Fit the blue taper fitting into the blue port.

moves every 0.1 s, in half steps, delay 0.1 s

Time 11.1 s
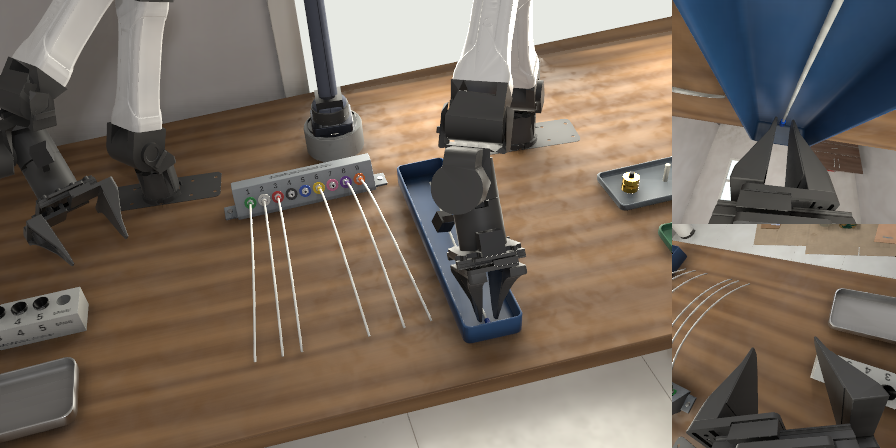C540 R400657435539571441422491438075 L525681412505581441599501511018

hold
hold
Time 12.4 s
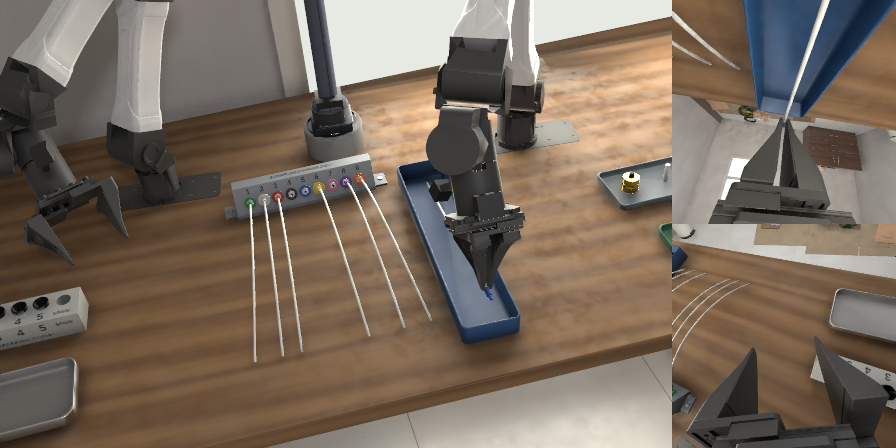C540 R400657435539571441422491438075 L524667414505580441599501510006

L497480500
hold
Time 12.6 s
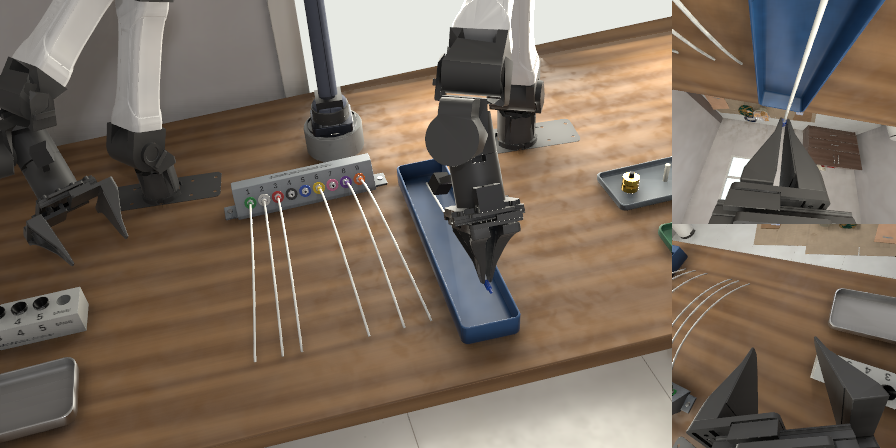C540 R400657435539571441422491438075 L524666415505581441599501510006

hold
hold
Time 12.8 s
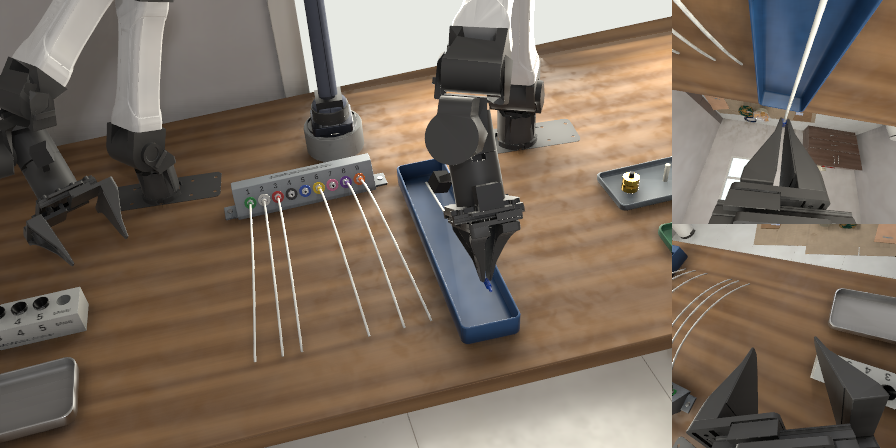C540 R400657435539571441422491438075 L524666415505581441599501510006

L490472503494510498500
L482458511494522495500
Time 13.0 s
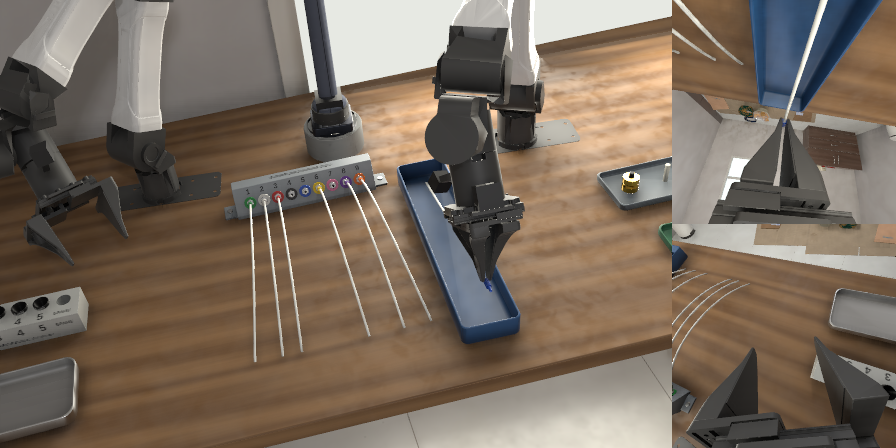C540 R400657435539571441422491438075 L524665415505581441600501510006

L477452518497534490500
L474454521499544484500
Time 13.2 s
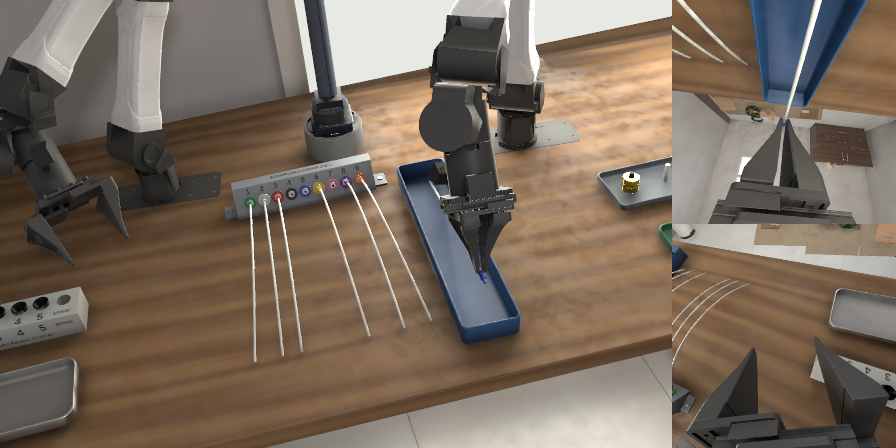C540 R400657435539571441422491438075 L522662416502580440600499501006

L465454526500554480500
L456452535500560480500
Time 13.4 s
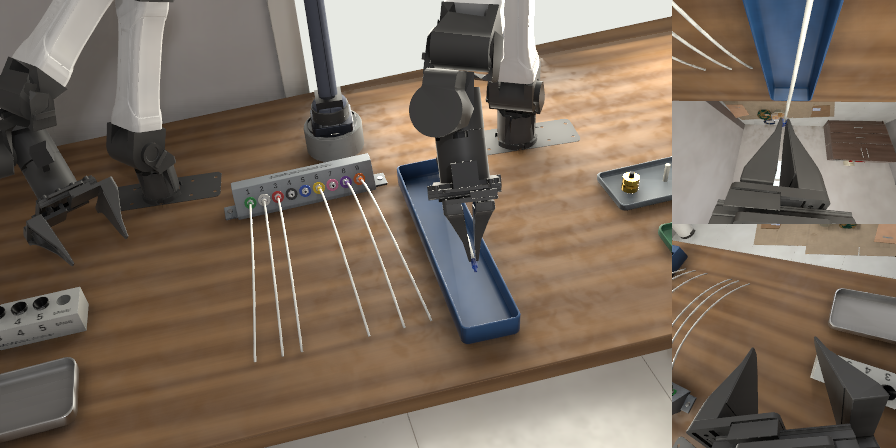C540 R400657435539571441422491438075 L520658418497580441599492485006

L454454538498562479500
L454458541498564479500
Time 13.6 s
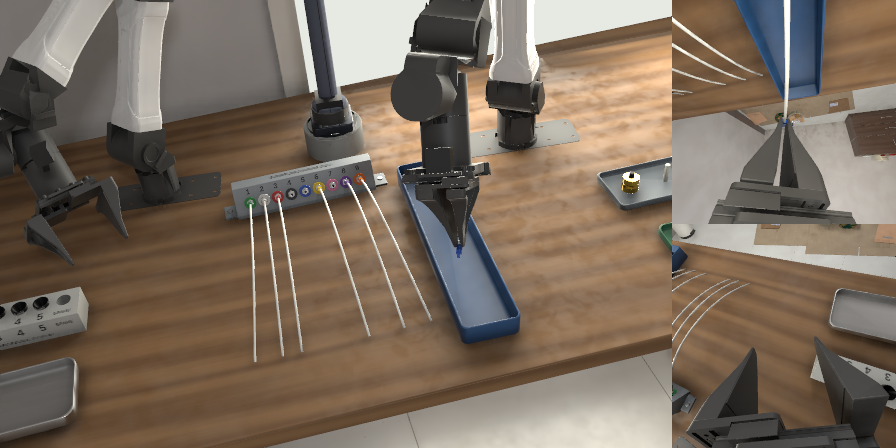C540 R400657435539571441422491438075 L516655422491581443593485465006

L453464542500564480500
L450470543500564480500
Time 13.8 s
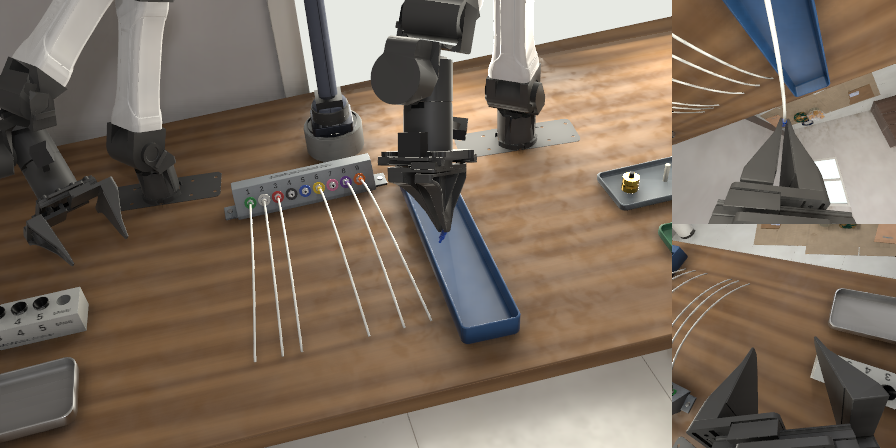C540 R400657435539571441422491438075 L511652426486582445582479446006

L448474546500564480500
L447480548501564478500
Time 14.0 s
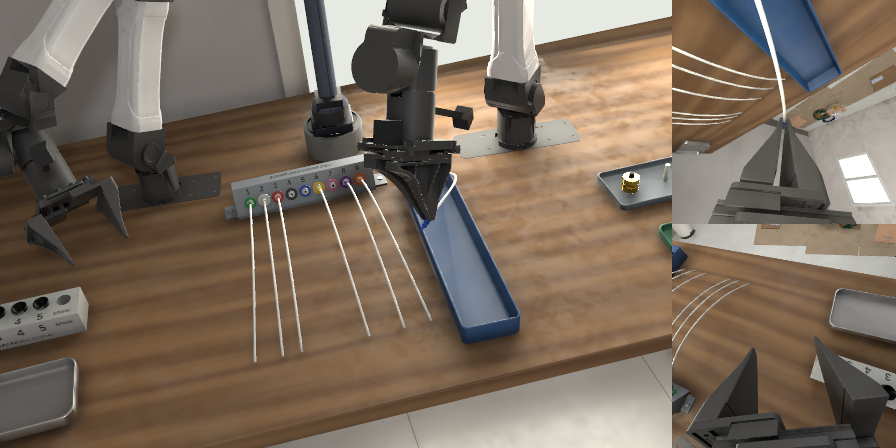C540 R400657435539571441422491438075 L506650430480584449566473430006

L447488548501564478500
L447496548504564478500
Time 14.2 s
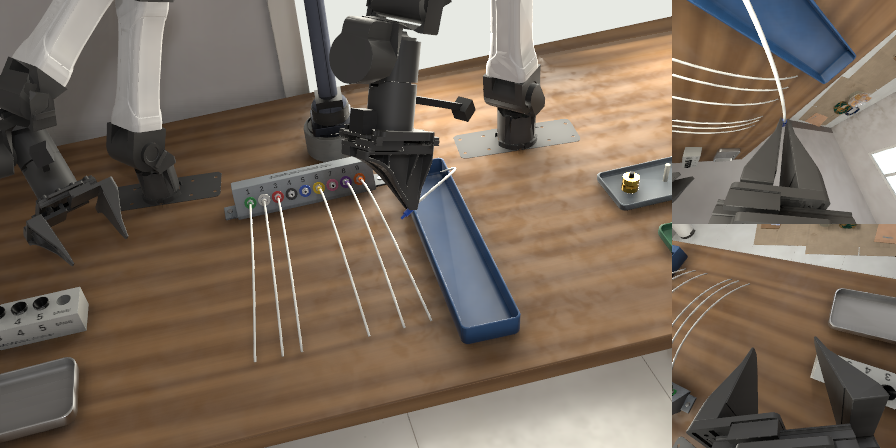C540 R400657435539571441422491438075 L501649434476586454548469418006

L449502552505566476500
L449504552505566476500
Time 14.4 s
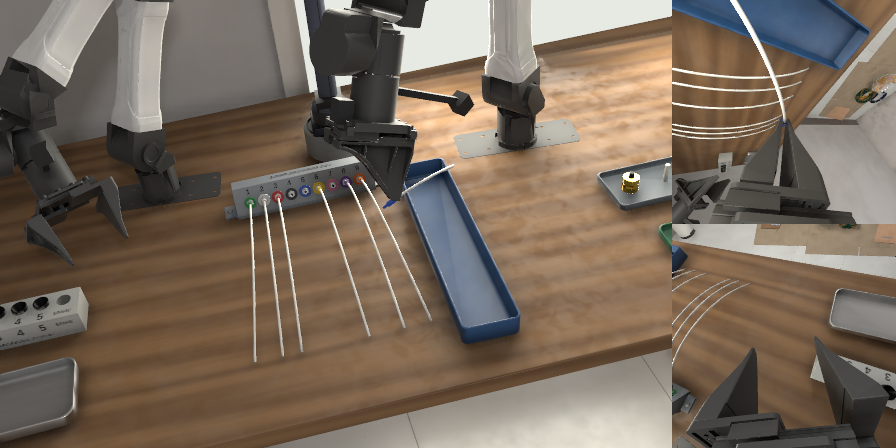C540 R400657435539571441422491438075 L496648439473588460527467409006

L451506553506566479500
L452508554506564479500
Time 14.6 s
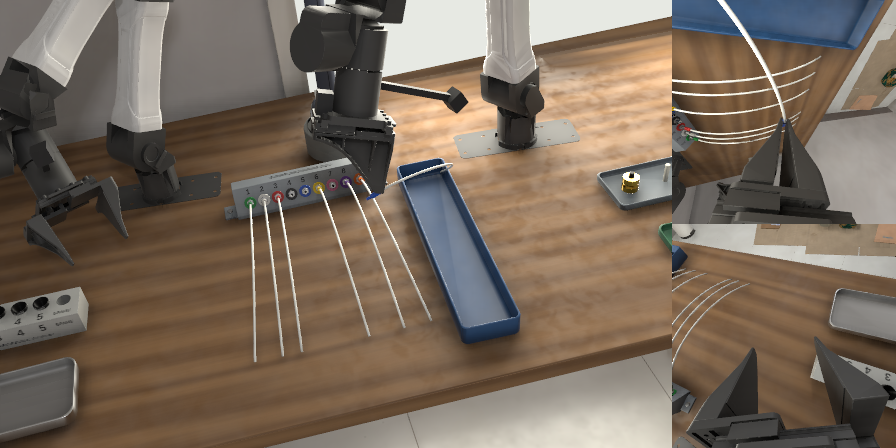C540 R400657435539571441422491438075 L491649443472590467503467406006

L454510555506564479500
L455510554506564479500
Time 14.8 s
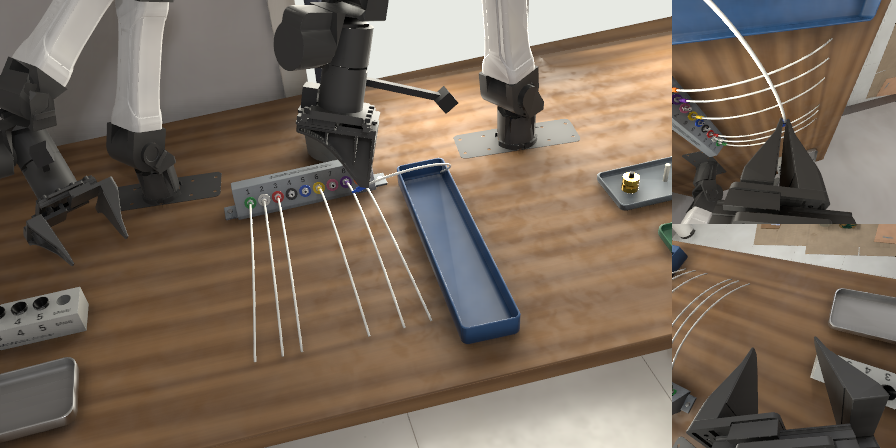C540 R400657435539571441422491438075 L486649449471592475481469407006

L455514554506566479500
L457516555506566479500
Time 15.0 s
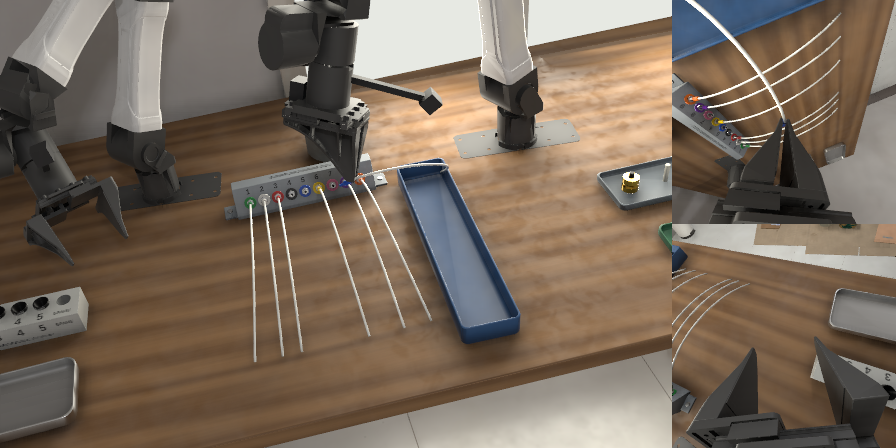C540 R400657435539571441422491438075 L481650453473595482459472413006

L459520554507564480500
L461522553509564482500
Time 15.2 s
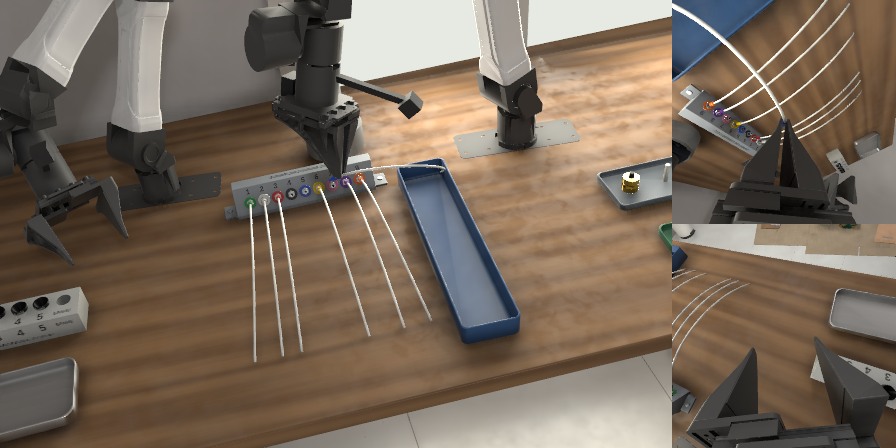C540 R400657435539571441422491438075 L477652459476597489439477424006

L462526551509564482500
L463528550509564482500
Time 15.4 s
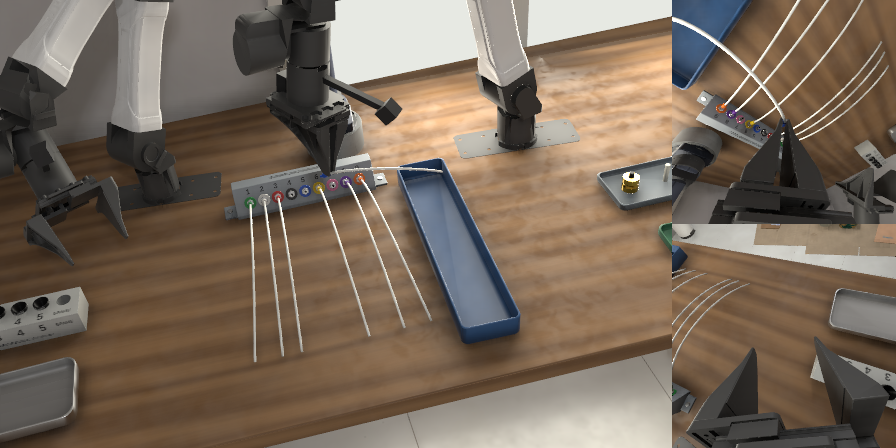C540 R400657435539571441422491438075 L473654464480598497423483438006

L467532548512562481500
L471536546513558482500
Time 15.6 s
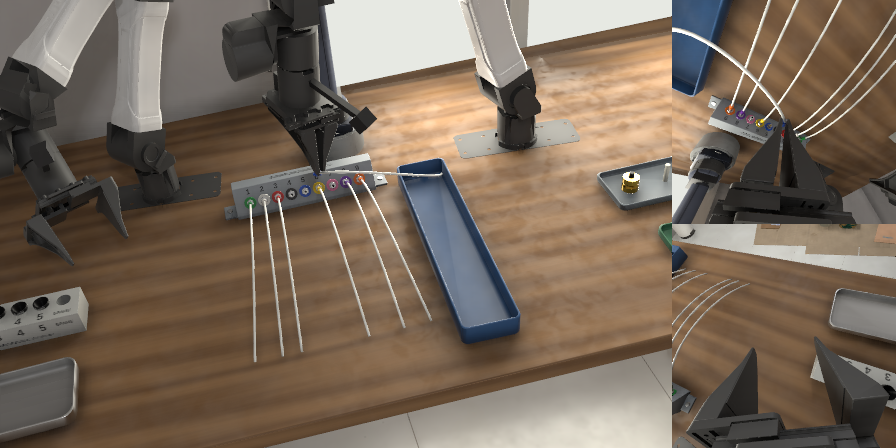C540 R400657435539571441422491438075 L470657468486599503411489456006

L477542540513548482500
L482544537512536484500
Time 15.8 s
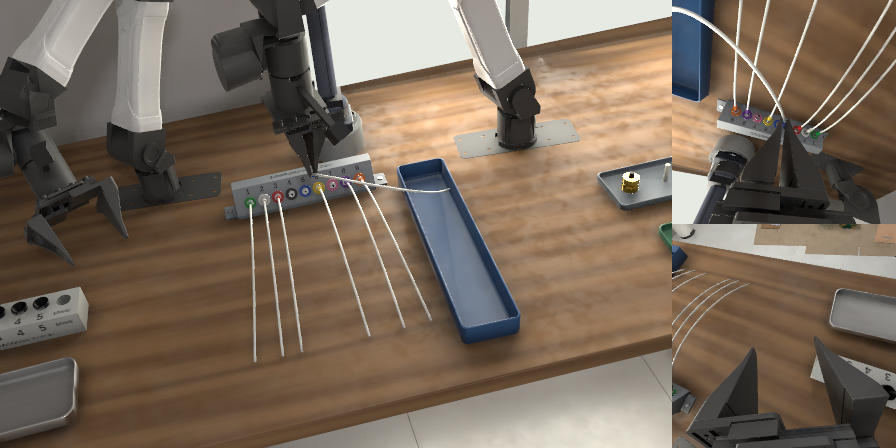C540 R400657435539571441422491438075 L467660472493599510404496473006

L490540527508522486500
L494530518504512491500
